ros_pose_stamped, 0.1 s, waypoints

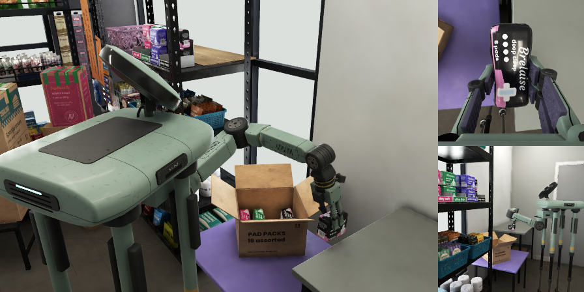R 465 -479 919, 16 -20 -97, -50 -86 10, 43. Base. Camera -603 -638 1641, 80 44 -40, 47 -88 -2
pose: {position: {x: 0.4653, y: -0.4794, z: 0.9190}, orientation: {x: 0.960, y: -0.250, z: 0.101, w: 0.078}}
gripper: {position: 0.0432}
base: {forward: 0.0000, left: 0.0000, turn_left: 0.000}

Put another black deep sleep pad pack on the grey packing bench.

pose: {position: {x: 0.4542, y: -0.4993, z: 0.9189}, orientation: {x: 0.970, y: -0.205, z: 0.109, w: 0.074}}
gripper: {position: 0.0421}
base: {forward: -0.0001, left: -0.0002, turn_left: 0.000}
